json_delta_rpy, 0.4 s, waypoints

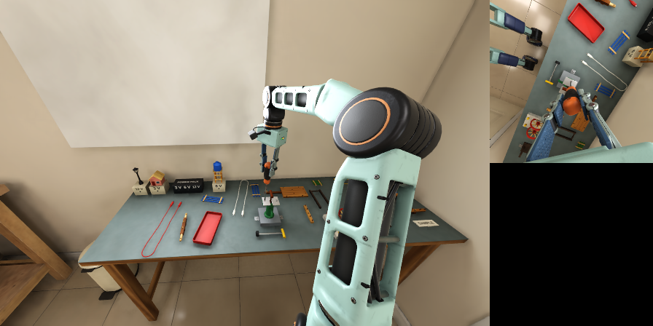R 544 -77 299, 2 1 -100, 83 56 3, 32. Base. Camera 8 119 666, 84 -16 -51, -18 -98 0

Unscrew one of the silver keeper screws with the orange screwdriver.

{"arm": {"position": {"x": 0.2, "y": -0.4, "z": 9.3}, "rotation": {"roll": 0.0, "pitch": 0.1, "yaw": -2.2}, "grip": 0.00}, "base": {"forward": 0.0, "left": -0.2, "turn_left": 0.0}}
